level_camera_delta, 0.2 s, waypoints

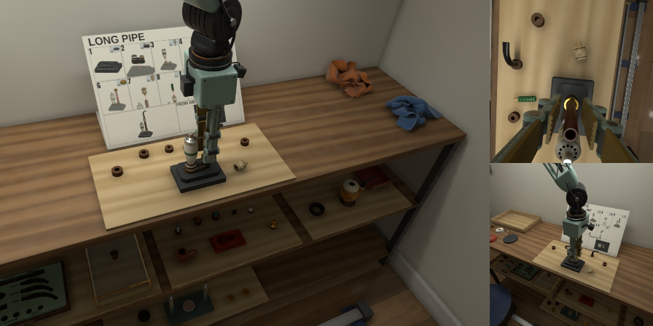R -36 629 738, 0 100 1, 39 1 -92, 37. Camera 732, 6 67 74, 100 -9 0

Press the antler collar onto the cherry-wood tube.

R500457500500500500500
